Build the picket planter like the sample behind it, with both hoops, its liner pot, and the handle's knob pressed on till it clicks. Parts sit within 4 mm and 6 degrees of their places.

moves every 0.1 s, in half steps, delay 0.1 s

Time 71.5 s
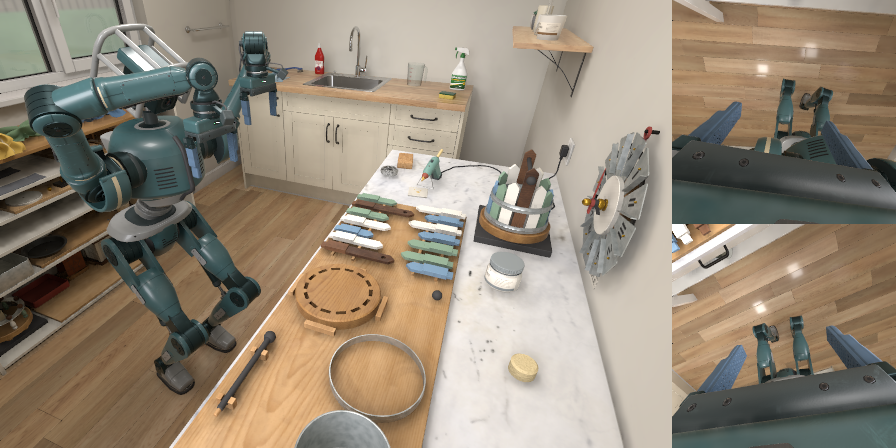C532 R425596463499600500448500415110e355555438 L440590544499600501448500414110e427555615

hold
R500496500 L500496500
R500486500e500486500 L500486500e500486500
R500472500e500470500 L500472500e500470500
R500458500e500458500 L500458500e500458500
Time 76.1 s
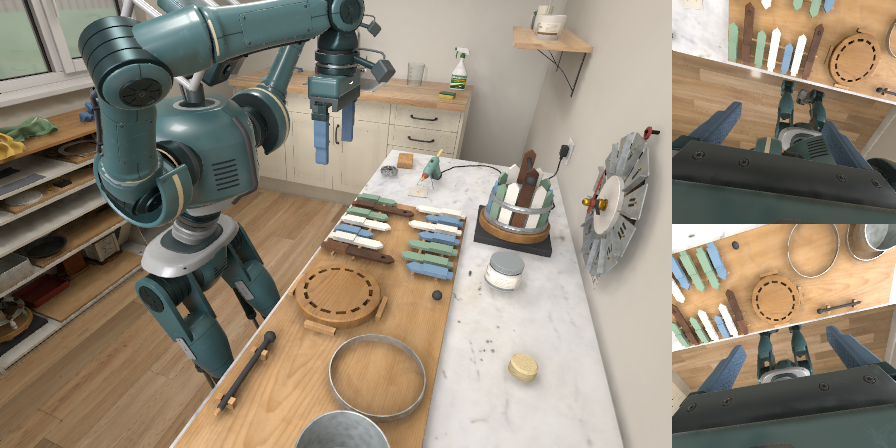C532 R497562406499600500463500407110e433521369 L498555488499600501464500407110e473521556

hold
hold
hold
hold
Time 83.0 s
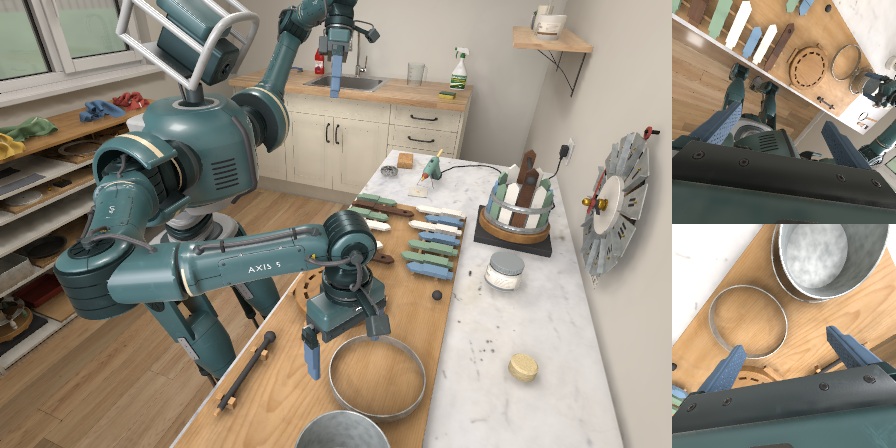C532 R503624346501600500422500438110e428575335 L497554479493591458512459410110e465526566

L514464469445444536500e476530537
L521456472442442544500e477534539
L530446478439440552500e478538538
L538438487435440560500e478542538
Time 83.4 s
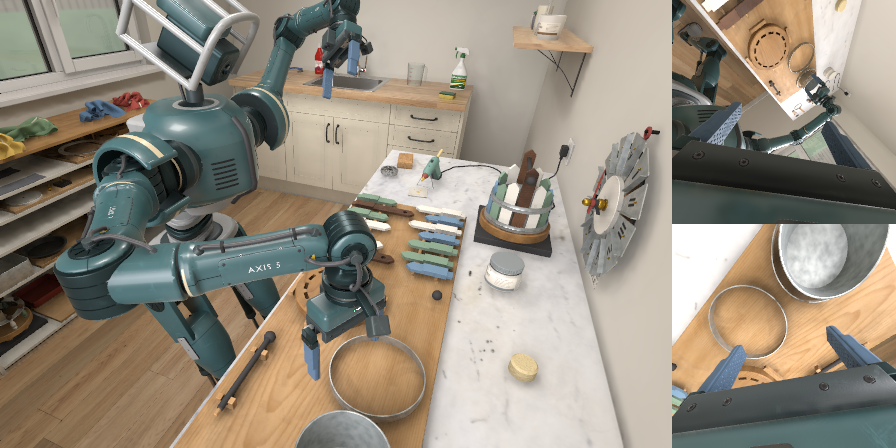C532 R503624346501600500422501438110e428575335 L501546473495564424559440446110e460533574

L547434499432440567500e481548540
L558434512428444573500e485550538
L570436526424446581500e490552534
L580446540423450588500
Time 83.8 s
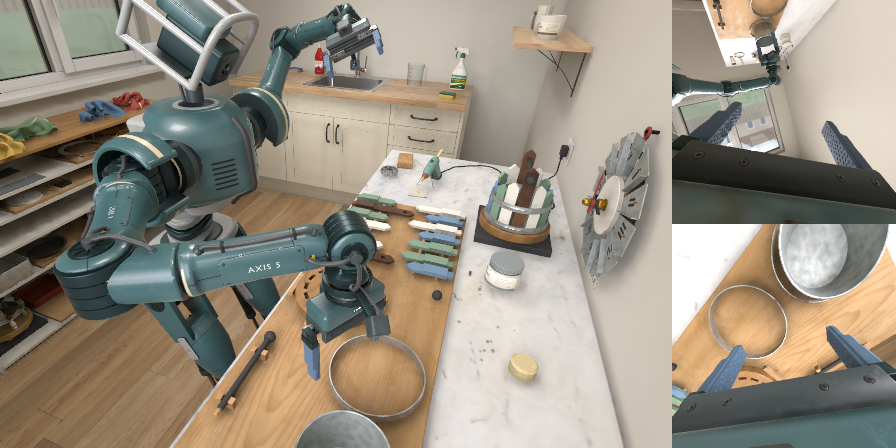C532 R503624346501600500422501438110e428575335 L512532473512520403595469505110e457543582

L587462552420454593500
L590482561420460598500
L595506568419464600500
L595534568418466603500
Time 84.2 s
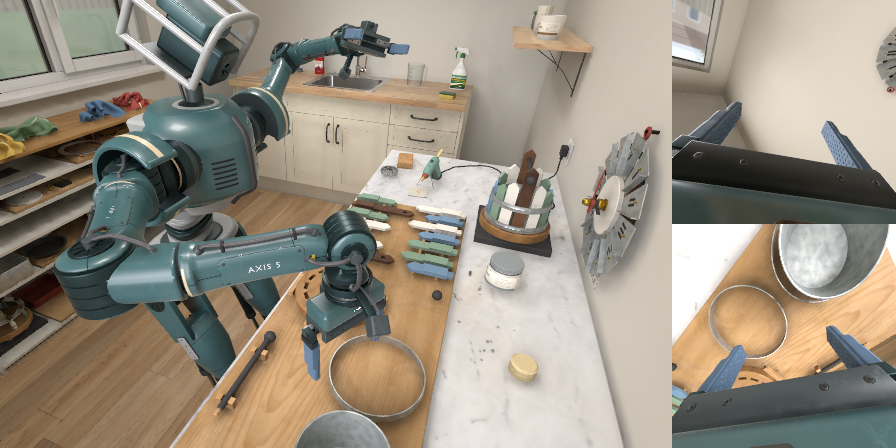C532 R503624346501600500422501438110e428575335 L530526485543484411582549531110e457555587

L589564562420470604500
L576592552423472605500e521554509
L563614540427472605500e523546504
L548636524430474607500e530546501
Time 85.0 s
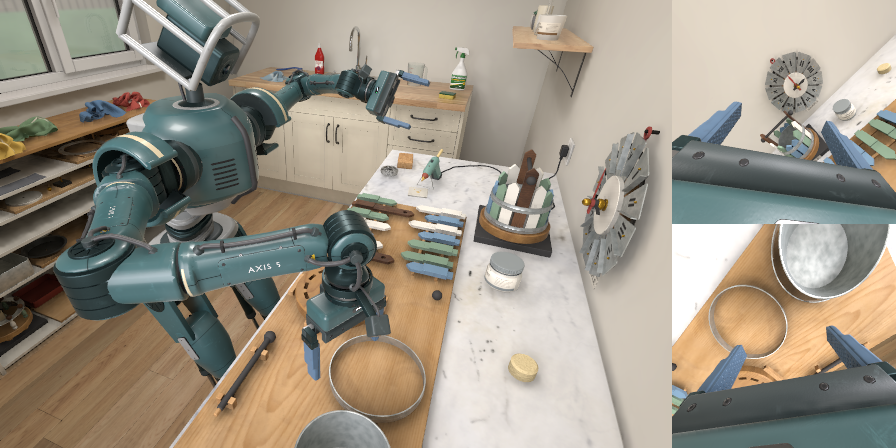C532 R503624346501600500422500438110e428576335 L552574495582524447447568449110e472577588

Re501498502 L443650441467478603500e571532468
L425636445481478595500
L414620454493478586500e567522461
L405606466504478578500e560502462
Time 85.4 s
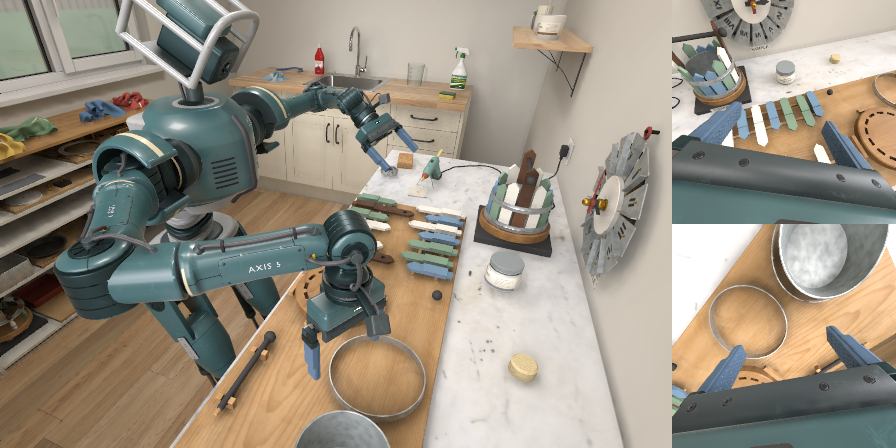C532 R503624346500600500422500437110e428575335 L539605483556566450429507430110e487583580

L407586480513478568500e556490461
L408574495521478560500e551492461
L415562507527478552500e548492462
L424548514529480540500e542490464
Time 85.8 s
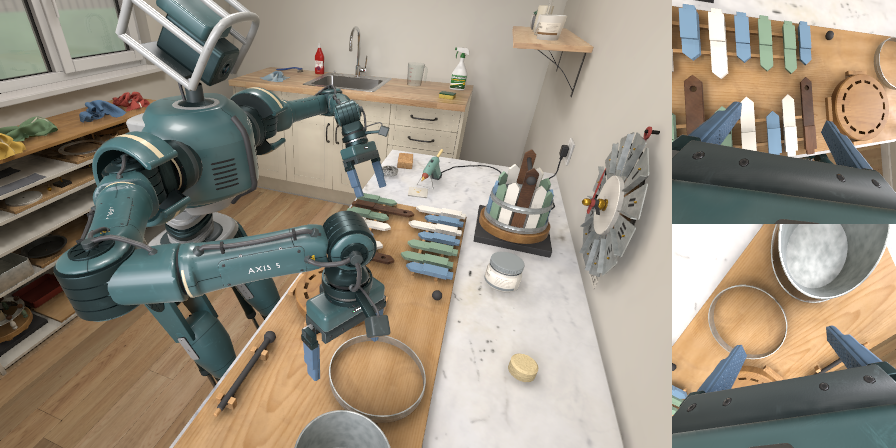C532 R503624346501600500422500438110e428576335 L519623480525591466445484418110e497581572

L435538521528484532500e535490467
Re500500500 L445528524527486526500e528490472
Re500504500 L456520524525488520500e522488474
L465512520523490515500e520490479
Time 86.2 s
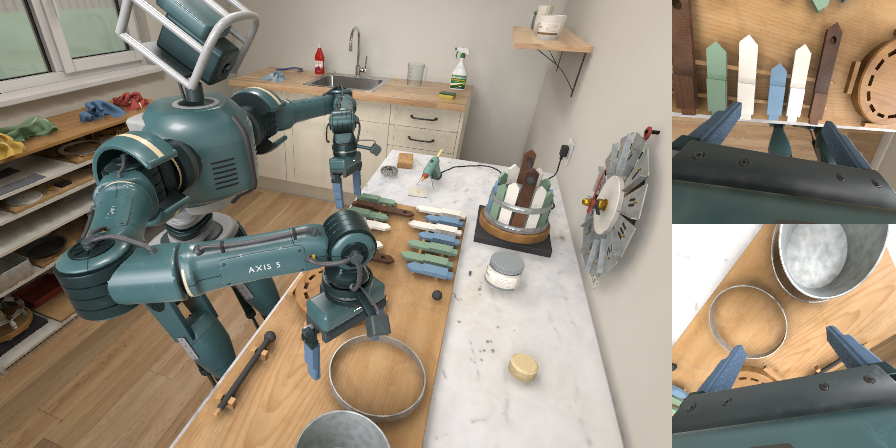C532 R503624346501600500422500438110e428576335 L506630485507599487458491410110e503579566

L473508519517492511500e512494482
L482504514512494508500e508496488
L490504508508496503500e506494493
hold
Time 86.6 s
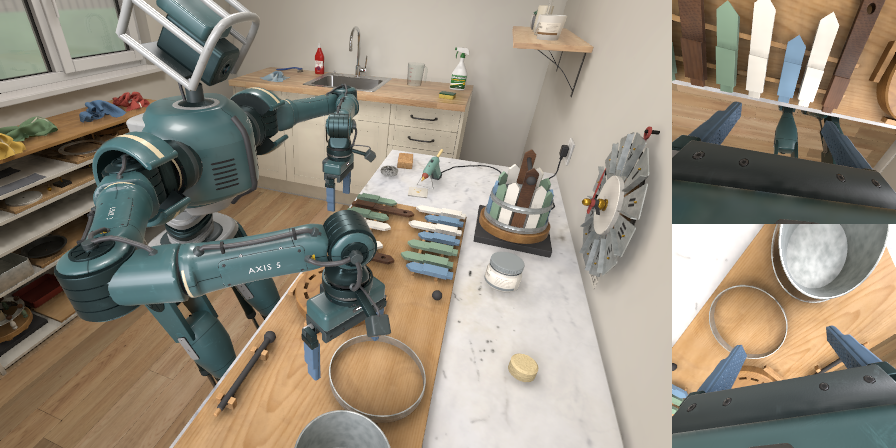C532 R503624346501600500422501438110e428576335 L500632488500600499463499407110e505578563

hold
hold
R500508500501500502460 L500508500499500503460
R499520503501500502460 L498518501499500503460
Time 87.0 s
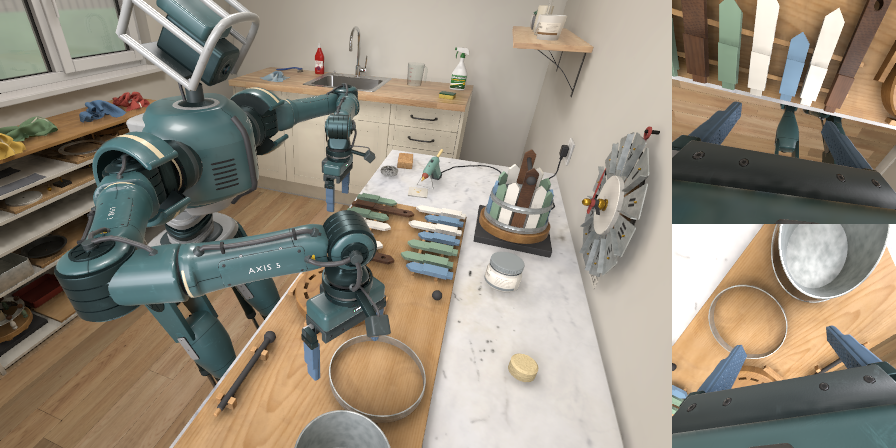C532 R502625346500600500422500438110e428576335 L500632488500600500464500407108e505578563

R499532503500500500460 L498530501501500502460
R499540503500500500460 L498536501500502500460
R501550502500500500460 L498544501500502500460
R501556502500500500460 L498548501500500500460
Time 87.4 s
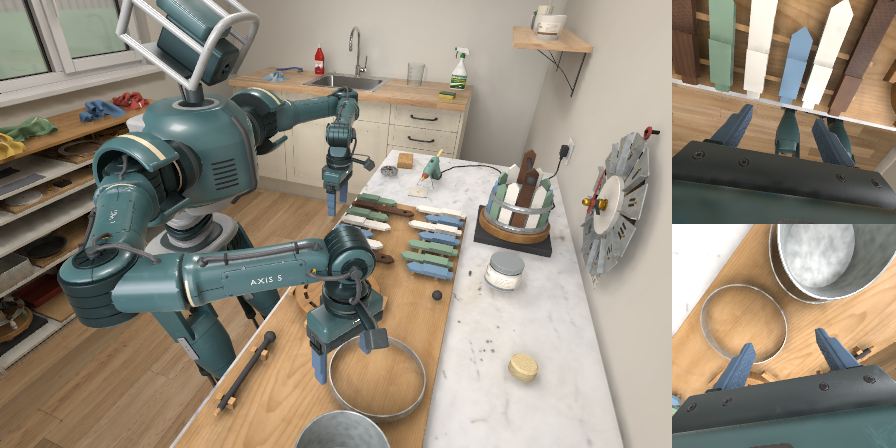C532 R502633347500600500422500438073e428579335 L500640488499600500463500407072e505581564

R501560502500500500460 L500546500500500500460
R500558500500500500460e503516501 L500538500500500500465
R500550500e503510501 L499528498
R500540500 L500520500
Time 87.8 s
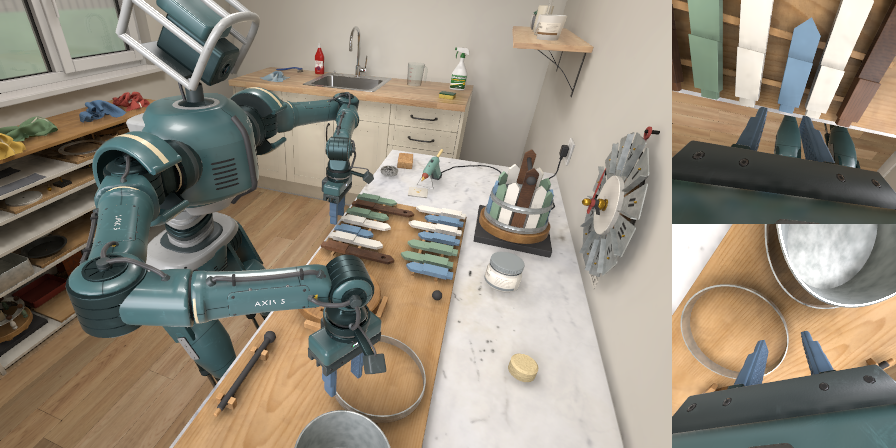C532 R502645347500600500422500437037e428583335 L500648488499600500463500407036e506584563

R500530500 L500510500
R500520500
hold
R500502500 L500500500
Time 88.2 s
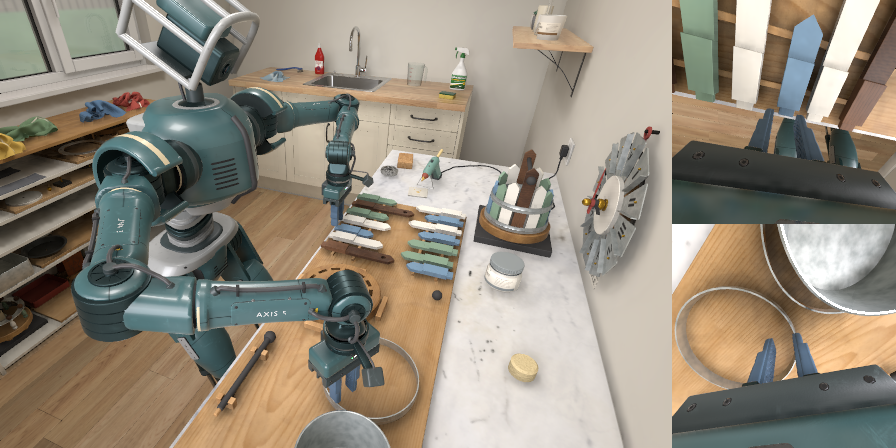C532 R502650347500600500422500437024e428585335 L500649488499600500463500407028e506585563

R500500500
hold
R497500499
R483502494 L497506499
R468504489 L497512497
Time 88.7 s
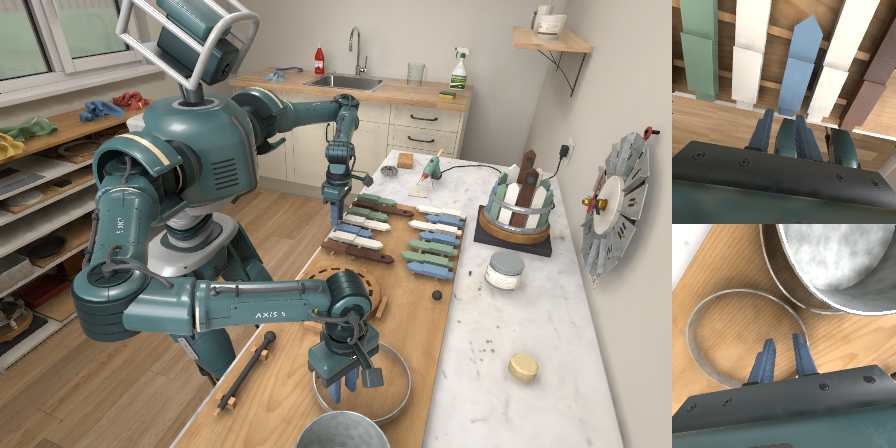C532 R501650347500600500422500437024e427585335 L500650488499600500463500407028e506585563

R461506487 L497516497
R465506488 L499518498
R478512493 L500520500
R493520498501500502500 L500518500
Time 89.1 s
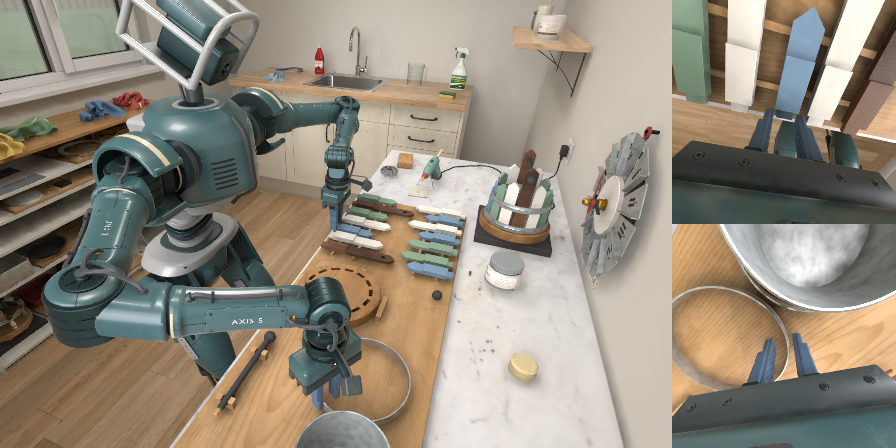C532 R494651344500600500422500438024e420585333 L499654488499600500463500407028e506587562

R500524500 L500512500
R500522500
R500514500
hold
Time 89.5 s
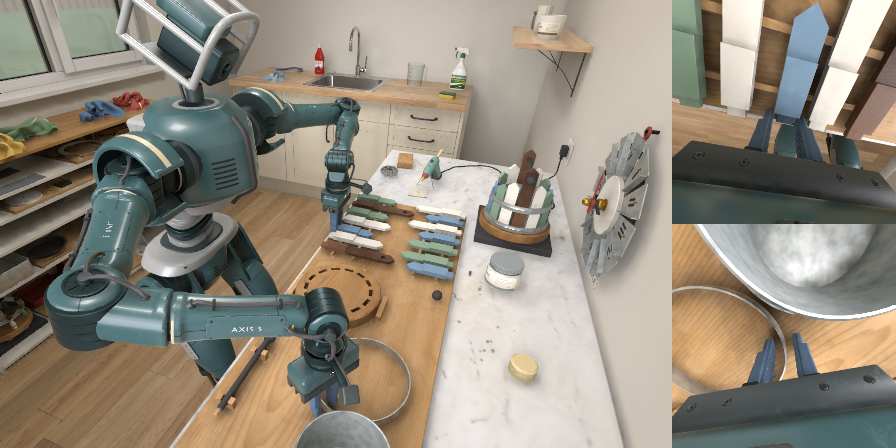C532 R494656344499600501422500438024e421587333 L499655488499600500463500407028e506588562

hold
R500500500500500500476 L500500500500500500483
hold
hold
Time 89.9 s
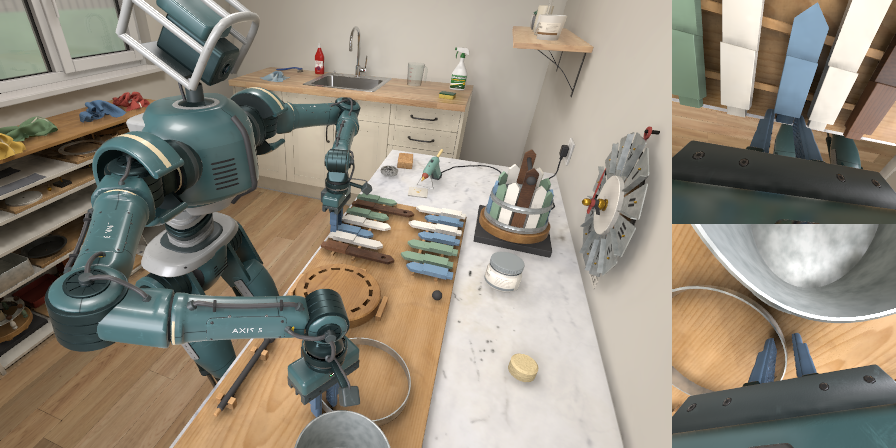C532 R494656344499600501422500437014e421587333 L499655488499600500463500407021e506588562

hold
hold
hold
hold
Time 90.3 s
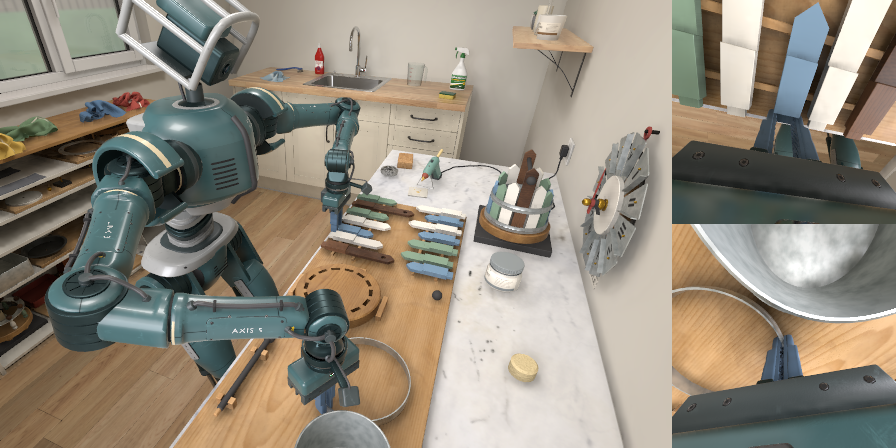C532 R494656344499600501422500438002e421587333 L499655488499600500463500407021e506588562

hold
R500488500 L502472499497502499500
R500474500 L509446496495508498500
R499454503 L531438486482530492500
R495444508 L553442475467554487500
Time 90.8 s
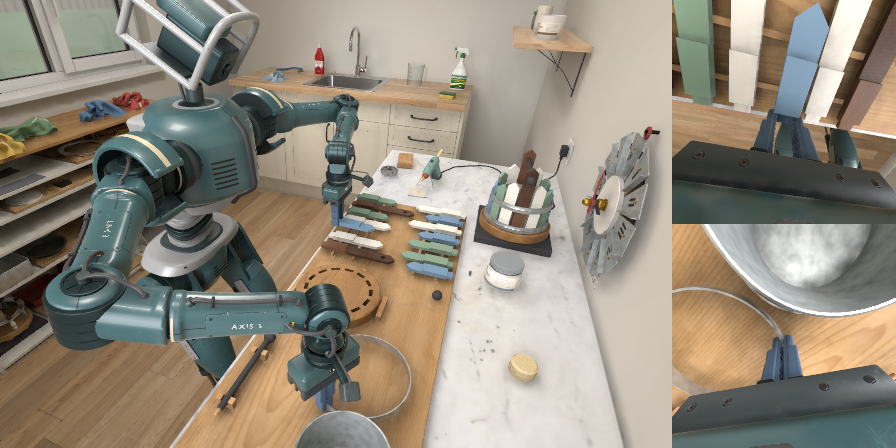C532 R494652344499600500422499437002e421586333 L501648487500600497459497409021e505586563

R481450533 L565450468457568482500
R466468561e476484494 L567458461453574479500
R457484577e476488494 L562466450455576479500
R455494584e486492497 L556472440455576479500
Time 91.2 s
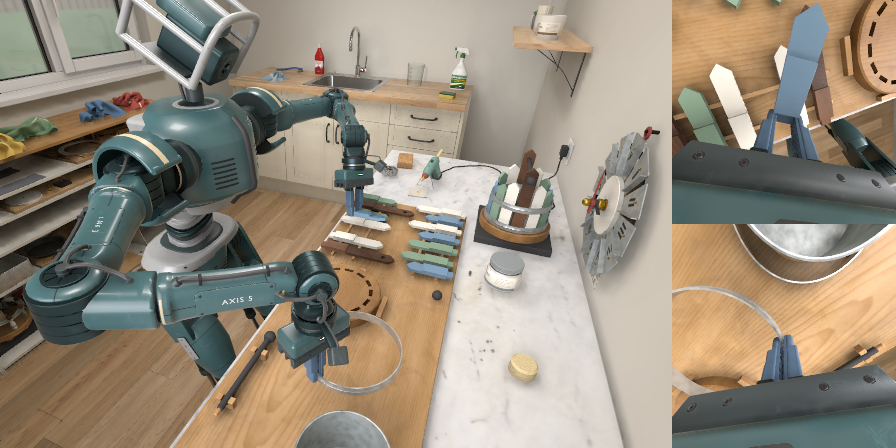C532 R488643355500600500422500437002e417582332 L515637478502592461415481450021e497583573

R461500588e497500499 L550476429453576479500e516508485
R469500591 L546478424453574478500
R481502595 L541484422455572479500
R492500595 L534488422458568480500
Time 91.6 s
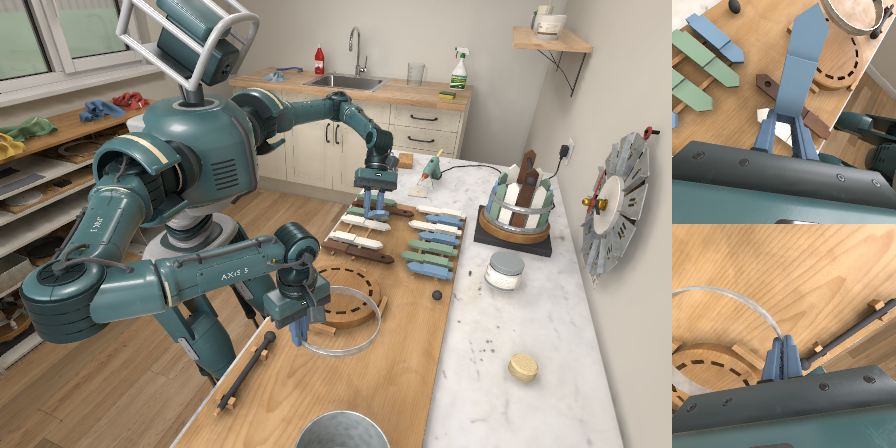C532 R481643375499600500422499438002e419582332 L525633463486575436401487507021e503586567

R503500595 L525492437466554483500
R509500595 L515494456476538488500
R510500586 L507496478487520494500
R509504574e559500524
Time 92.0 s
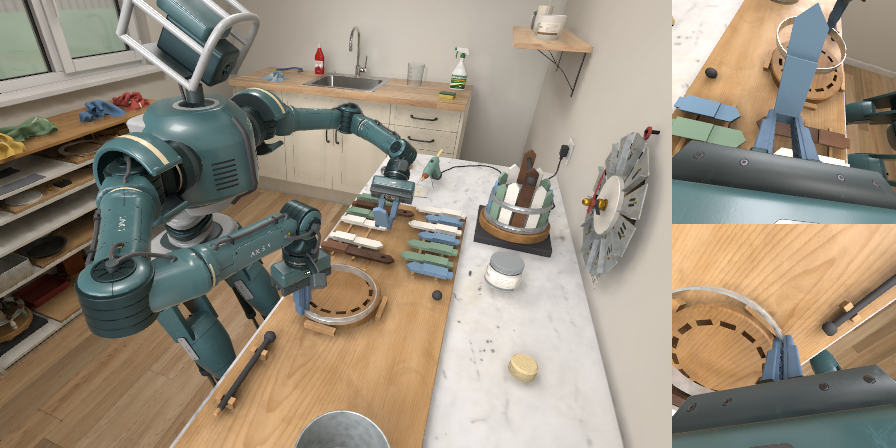C532 R482643394499600500422499438002e433584337 L529632452471564429407499537021e509592557

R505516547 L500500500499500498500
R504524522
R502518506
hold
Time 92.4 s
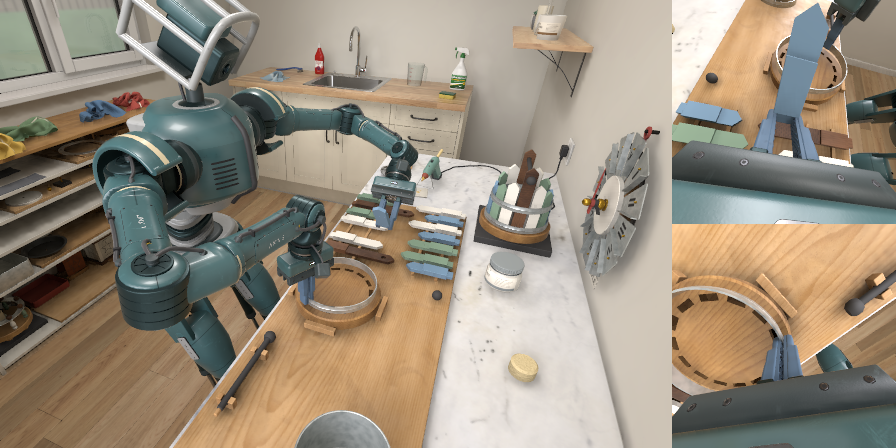C532 R483647401499600500422499438002e439585340 L529632452472564429407500537021e509592558

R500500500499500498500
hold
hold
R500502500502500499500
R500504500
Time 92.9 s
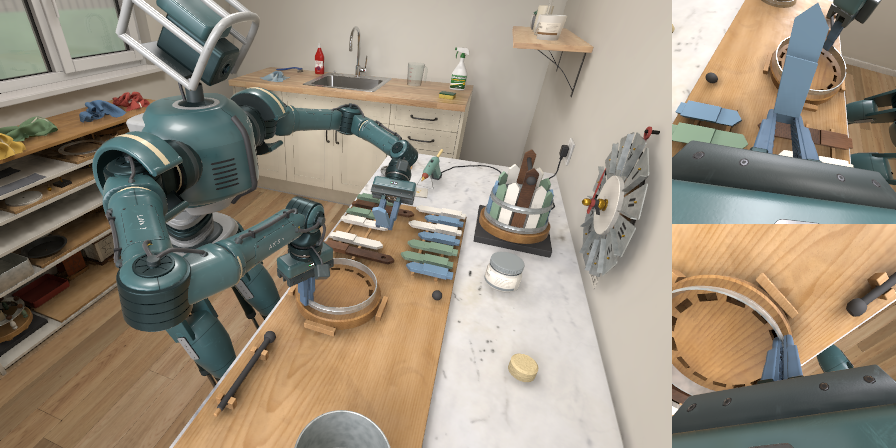C532 R483647401499600500422500438002e439585340 L529632452472564429407500537021e509592558

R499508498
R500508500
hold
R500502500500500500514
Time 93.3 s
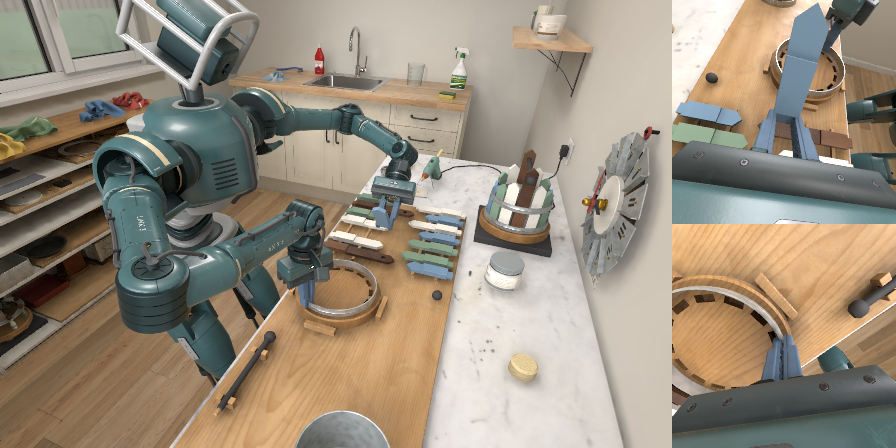C532 R483648401499600501422500438002e439586340 L529632452472564429407500537021e509592558

hold
hold
hold
R501496502
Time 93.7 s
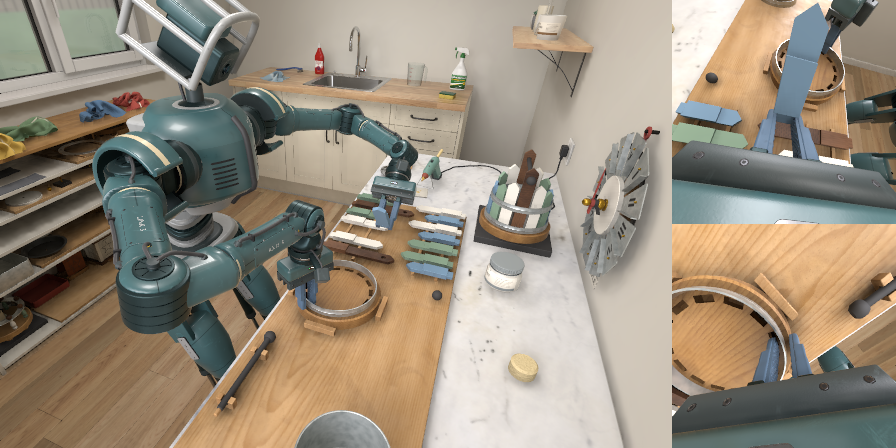C532 R483649401499600501422500438016e439586340 L529632452472564429407500537021e509592558

R501474502
R503446503502500499508
R517422515509494496500
R532410528516488492500
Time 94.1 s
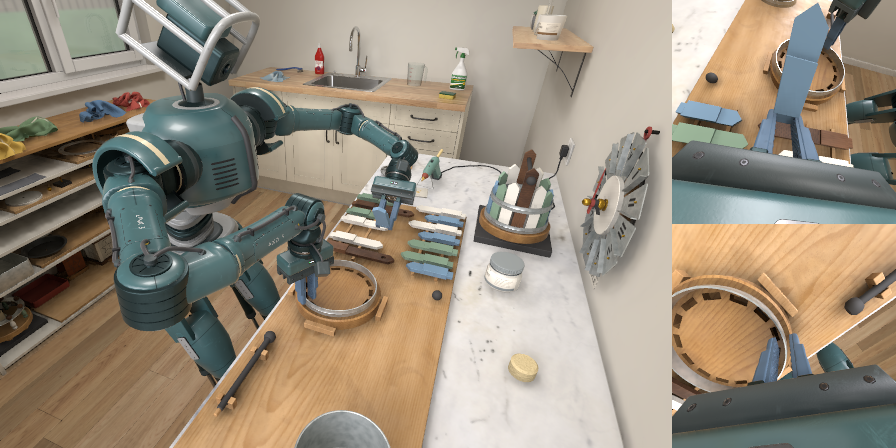C532 R484641401500600502422501437023e439582340 L529632452472564429407500537021e509592558

R545406538520482490500
R552408544522480489500e525468516
R555414547525480486500e526474518
R556420551526480484500e526484518
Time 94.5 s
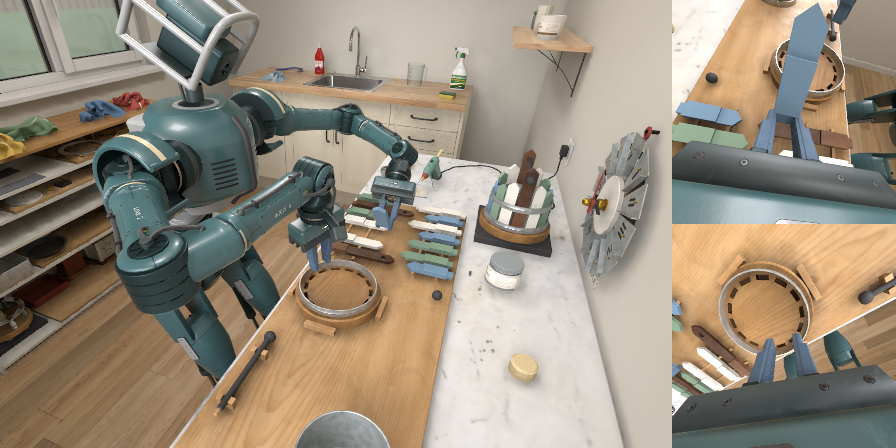C532 R494621410506598517431517429024e443576342 L529632452472564429407500537021e509592558

R557434553526478484500e529494519
R559446552525478482500e530498521
R559462552524478480500
R558476550524480480500
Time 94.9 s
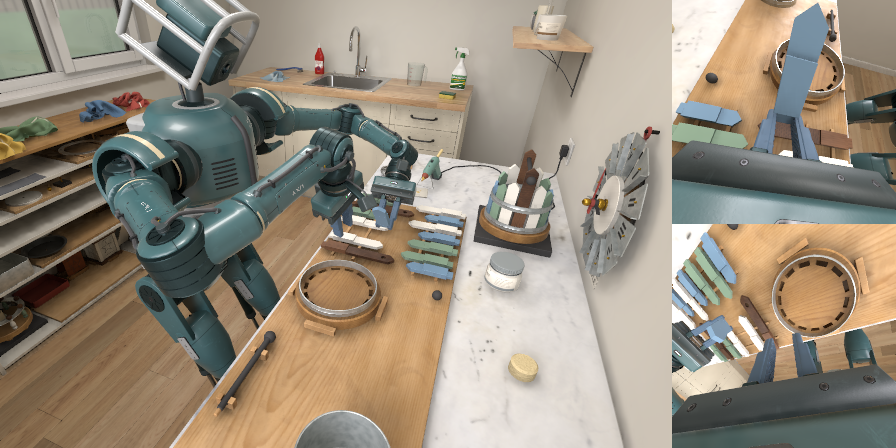C532 R504609419513593534444536425024e448575345 L529632452472564429407500537021e509592558

R558488550526480479500
R556494551524482478500
R549500543520484479500
R539502534515488483500
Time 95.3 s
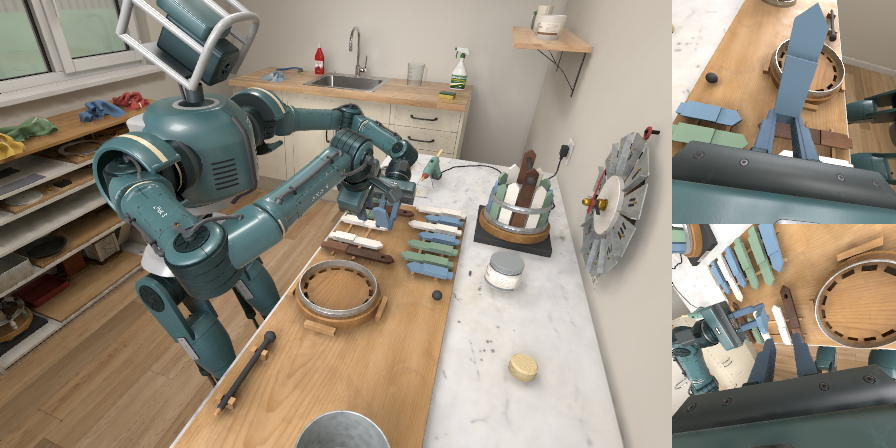C532 R518605431521581554465558427024e455582351 L529632452472564429407500537021e509592558

R522504517510494492500
R507502506
hold
hold
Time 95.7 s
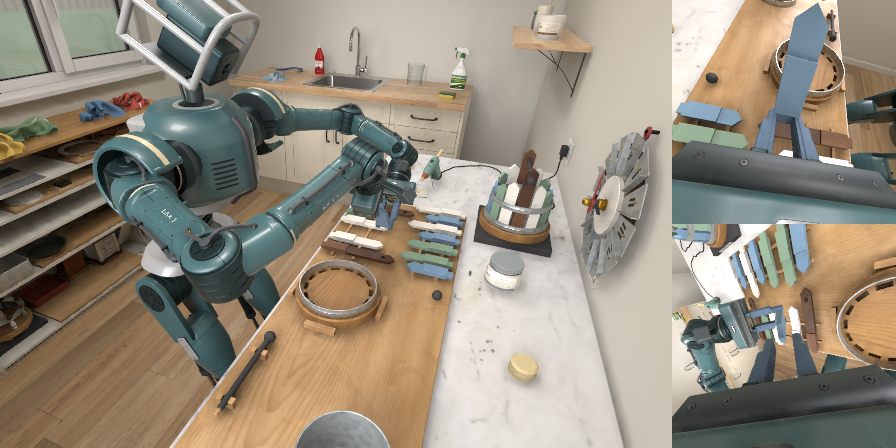C532 R522606435522577560471564429024e456584352 L529632452472564429407500537021e509592558

hold
R504508509497500499500
R508518521
R512530530
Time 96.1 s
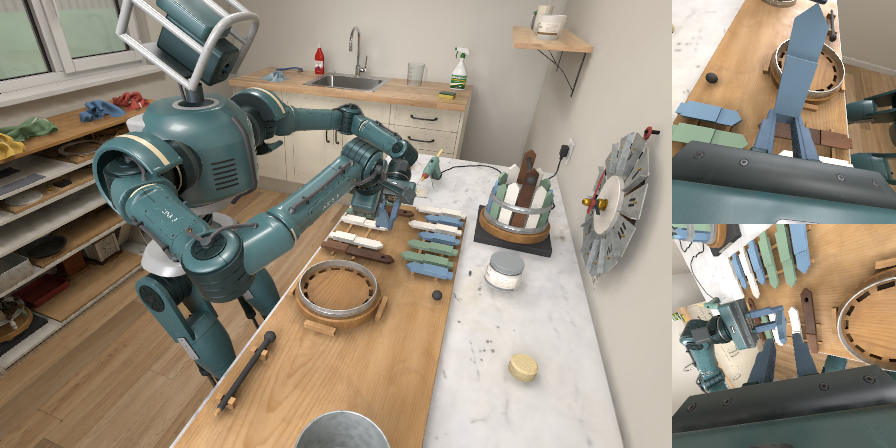C532 R522608437523577559471563428024e458585353 L529632452472564429407500537021e509592558

R512538530498500501500
R508536527
R507526519
R504514509
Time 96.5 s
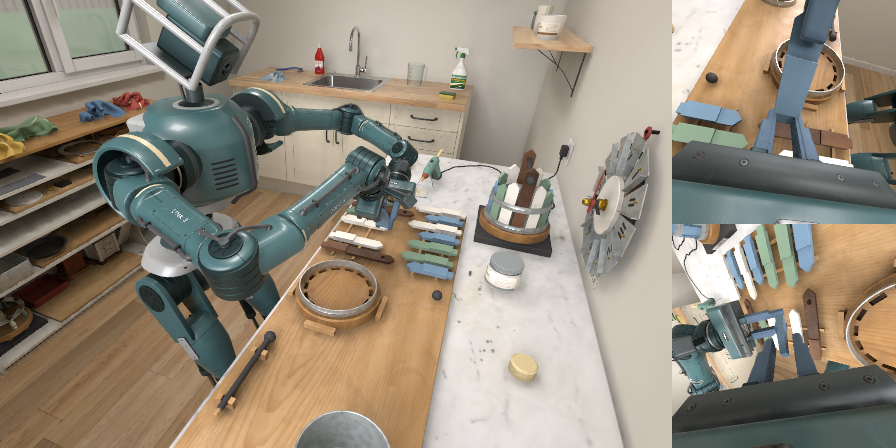C532 R524615442522578559471563428024e461588357 L529632452472564429407500537021e509592558

hold
R500500500
R500498500500500500476
hold
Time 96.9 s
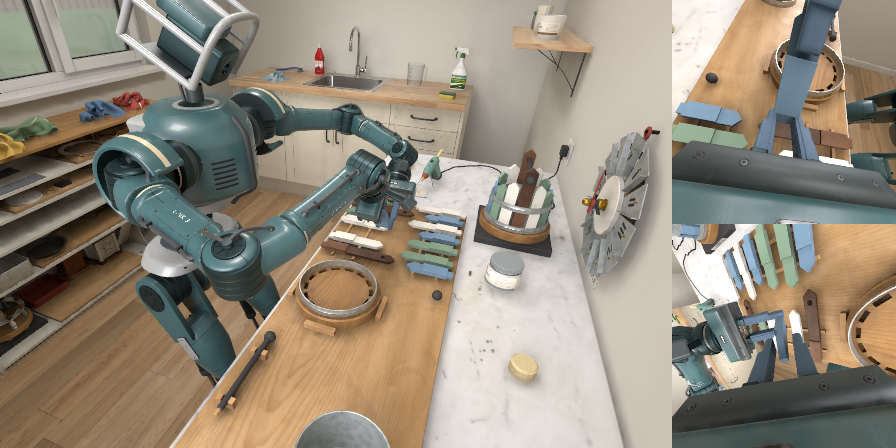C532 R525615443523578559471563428022e461588357 L529632452472564429407500537021e509592558

hold
R500500500
hold
hold
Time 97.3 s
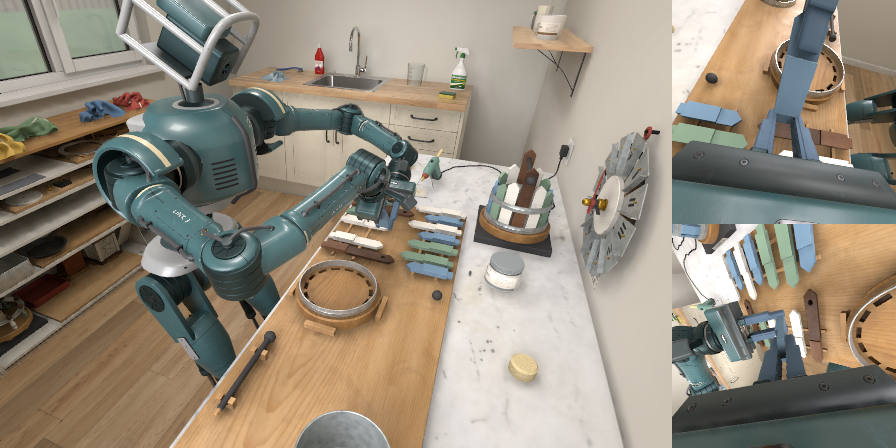C532 R525615443523578559471563428007e461588357 L529632452472564429407500537021e509592558

L500500500500500500522
hold
hold
hold
hold
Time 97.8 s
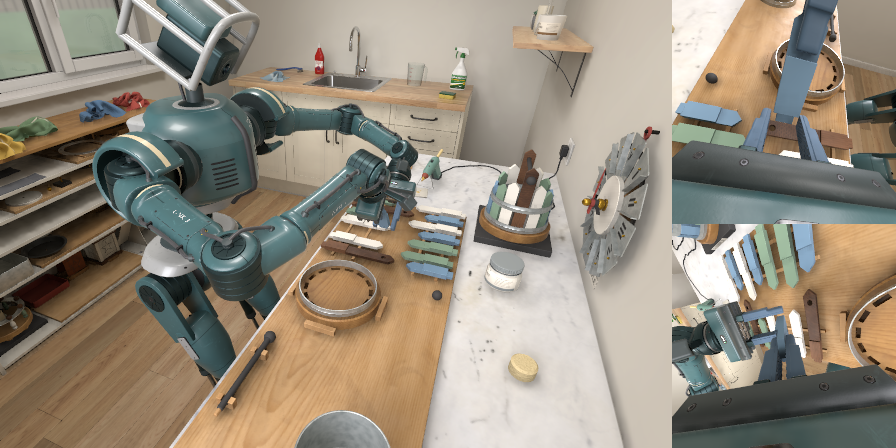C532 R525615443523578558471563428007e461588357 L529632452472564429407500537043e509592558

hold
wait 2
R488496485494486500500 L512486519503496501500
R476494471486470501500 L525478536508488503500
R467494465473452502500e509468507 L549490539518464508500
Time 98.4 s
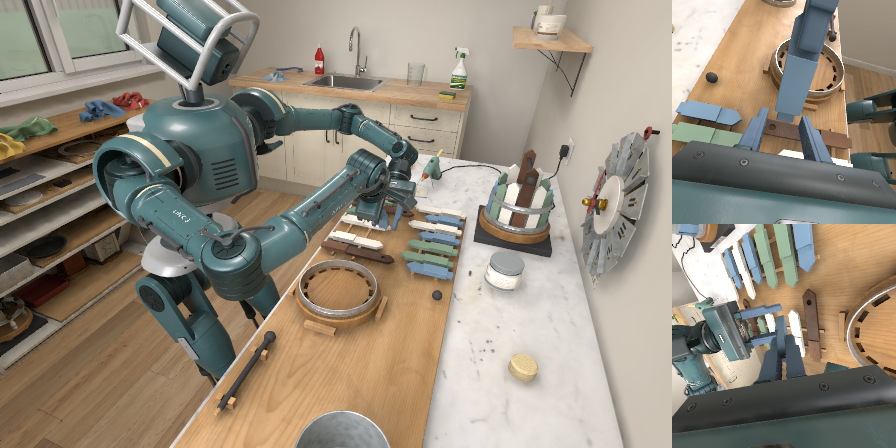C532 R523615441519580557476560424007e461587357 L531630455473565429406499535043e507590560

R461498470462436502500e522458524 L569510533528442513500e497468510
R453500473457426500500e524458529 L581524531534428515500e501478502
R447502473457424495500e518462525 L583530530536424516500e513472484
R438506473457422489500 L578536530538422515500
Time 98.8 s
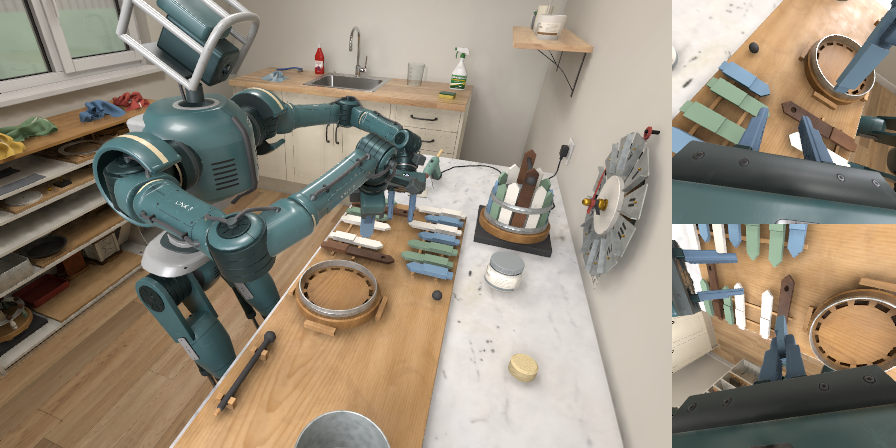C532 R514614434496593537517538409007e465578361 L545632462495578437401487491043e508585560

R430508474459420484500 L578530530538422515500
R421508468467416481500 L574530531536422516500
R416510460474412482500 L574532531536422516500
R412514450482408488500e460498453 L570536531538424515500e535482424
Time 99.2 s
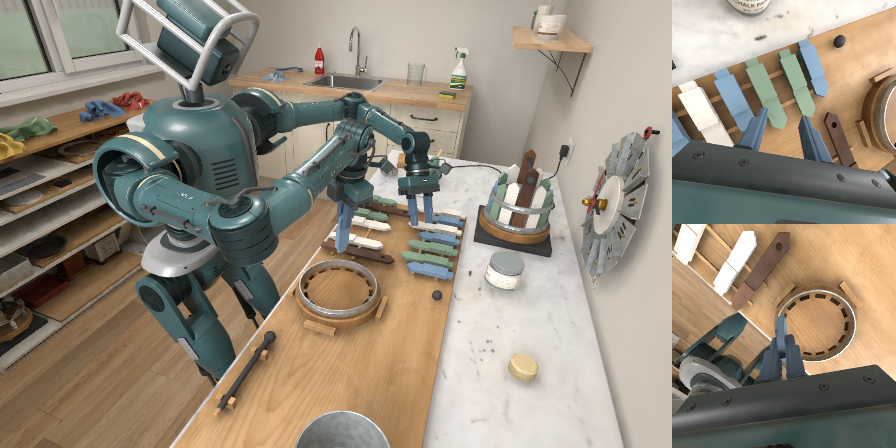C532 R499616428496600508571509430007e462575359 L562639469514592464424487437043e514581550

R417518446491410493500e448506443 L563536529536428514500
R434526457497430497500 L545538521525448510500
R458536474500454500500 L524540512513470506500
R480542488500478500500 L509528507505488502500
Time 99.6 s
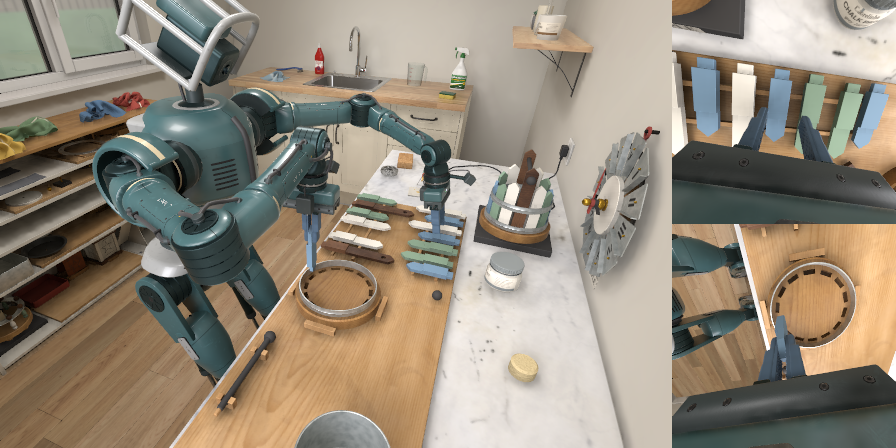C532 R483620418500600500598500479007e453578349 L573647474516598492459499409043e519581536

R494542496
R500526500 L500500500500500500500
hold
hold
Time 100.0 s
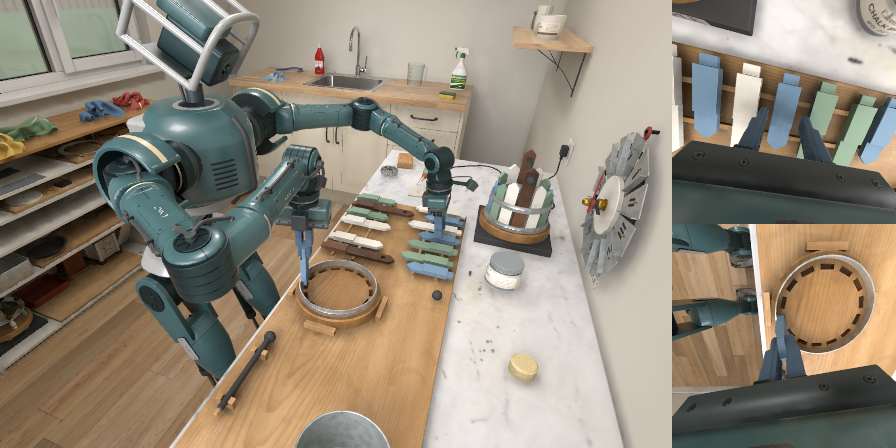C532 R482627417500600500599500485007e452581348 L574649474515599494462500407043e519581536

hold
R500502500 L499502498
R499506498 L500506500
R499508498501500502500 L500510500
R500508500 L500510500
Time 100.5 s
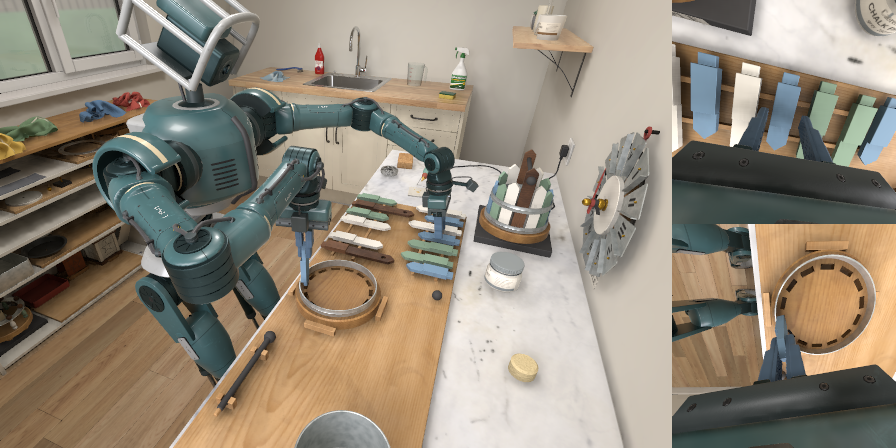C532 R481628417500600500599500485007e452582348 L574650474515599493462500407043e519582536

R500510500 L500510500
R500510500 L500510500
R500510500 L502510499
R500510500 L502510499
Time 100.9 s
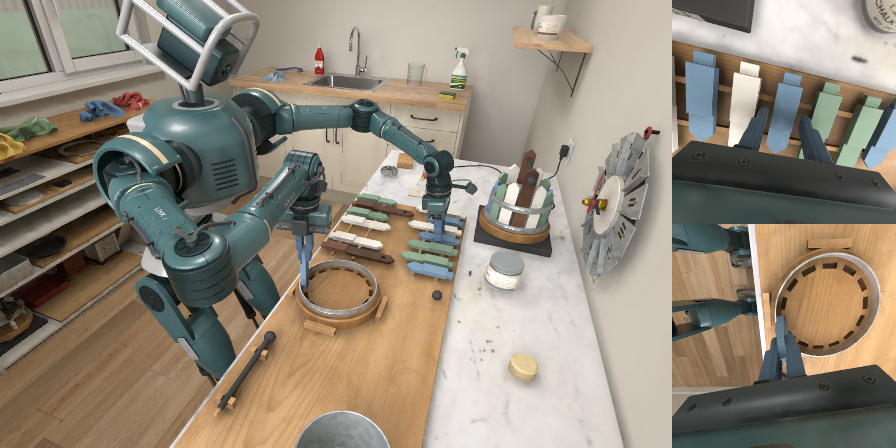C532 R482630417499600500599501485007e452583348 L574652474515599494462500407043e520583535

R500510500 L500510500
R500510500 L500510500500498500500
R500510500 L500508500
R502510499
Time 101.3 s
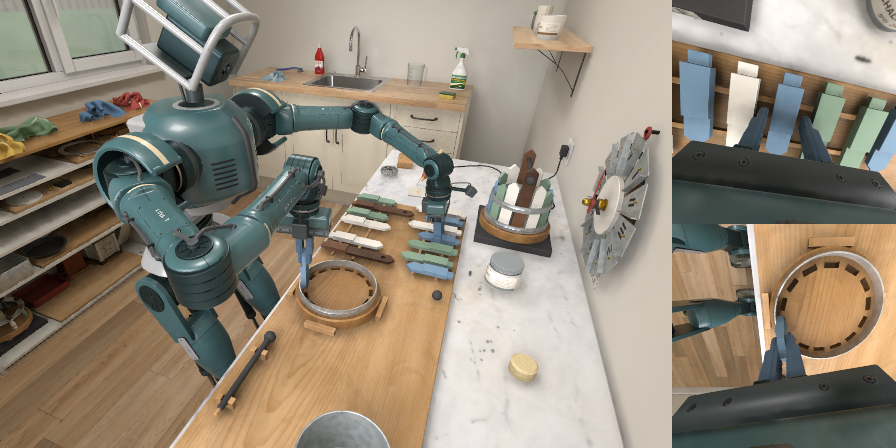C532 R481632417499600500599501485007e452584348 L574654474515599494463500407043e520584535

R502508499
L500500500
hold
R500504500500500500510 L500500500500500500478
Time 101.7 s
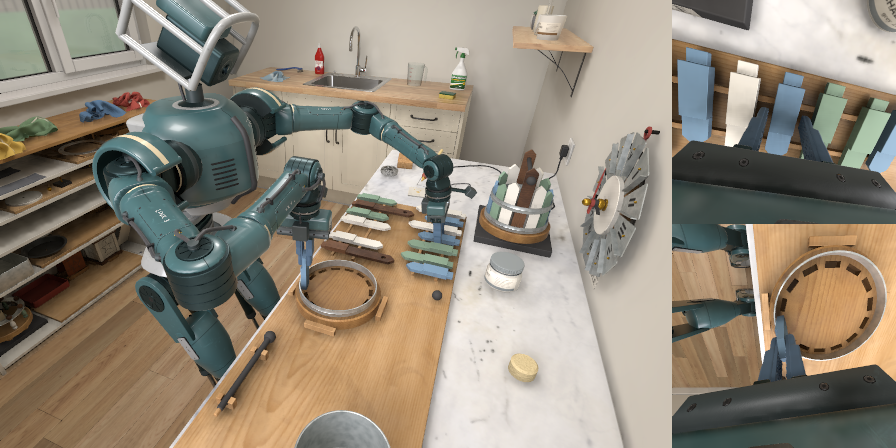C532 R482633417499600500599501485007e452584348 L574655474515599494463500407043e520584535

R500504500502500499508 L500500500
hold
R500500500
hold
